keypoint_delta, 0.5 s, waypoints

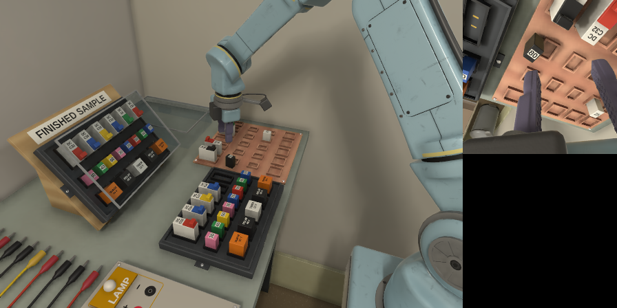R -3 406 665, 0 100 -1, -36 1 93, 44. Base. Camera 1351, 1 57 82, 100 -1 0

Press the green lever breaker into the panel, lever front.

R511508609465501513532500490
